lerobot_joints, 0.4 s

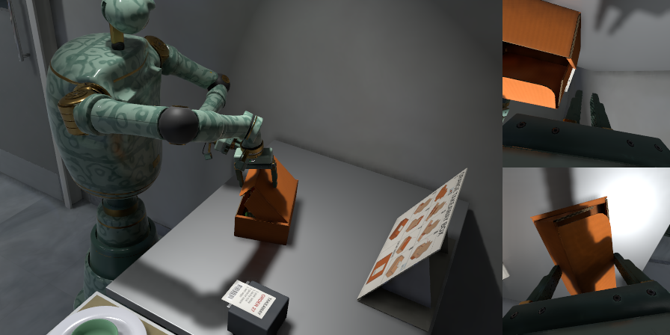R joints 108 21 -117 95 112 -67 0, 506 -62 151, 17 13 -98, -98 0 -17, 95. L joints 57 41 -98 132 12 -114 134, 445 139 143, 95 0 -30, 0 100 -1, 16. Torso joints 386. Base. Camera 676 -1262 980, -14 83 -54, 98 20 6
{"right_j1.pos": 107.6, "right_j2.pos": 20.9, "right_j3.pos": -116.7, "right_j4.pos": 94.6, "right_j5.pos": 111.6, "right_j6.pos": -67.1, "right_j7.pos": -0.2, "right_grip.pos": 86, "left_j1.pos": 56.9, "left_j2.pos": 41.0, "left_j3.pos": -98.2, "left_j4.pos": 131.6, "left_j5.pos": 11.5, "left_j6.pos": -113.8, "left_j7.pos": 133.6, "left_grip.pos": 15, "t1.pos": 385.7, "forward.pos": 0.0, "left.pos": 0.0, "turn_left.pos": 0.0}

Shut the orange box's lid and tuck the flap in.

{"right_j1.pos": 106.2, "right_j2.pos": 21.3, "right_j3.pos": -120.4, "right_j4.pos": 101.2, "right_j5.pos": 91.9, "right_j6.pos": -60.8, "right_j7.pos": 11.7, "right_grip.pos": 82, "left_j1.pos": 56.8, "left_j2.pos": 41.0, "left_j3.pos": -98.0, "left_j4.pos": 131.6, "left_j5.pos": 11.6, "left_j6.pos": -113.9, "left_j7.pos": 133.5, "left_grip.pos": 15, "t1.pos": 385.3, "forward.pos": 0.0, "left.pos": -0.1, "turn_left.pos": 0.0}
